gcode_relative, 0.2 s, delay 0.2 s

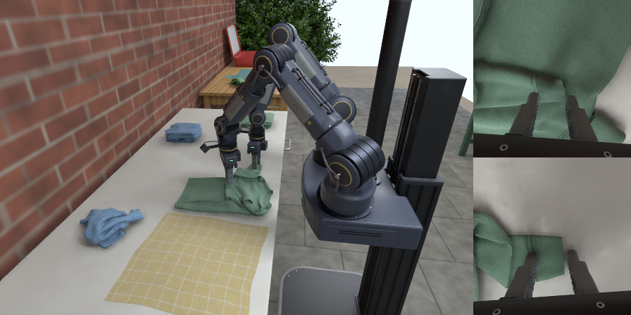R 368 -246 814, 0 0 -100, -17 -98 0, 36. L 450 -60 846, 0 -1 -100, 37 -93 1, 32. Base. Camera 225 930 1457, 17 -87 -46, -98 -18 -3

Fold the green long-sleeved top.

T1 G91 G1 X0.1 Y3.1 Z0.2 A0.0 B0.0 C0.0 S28.0
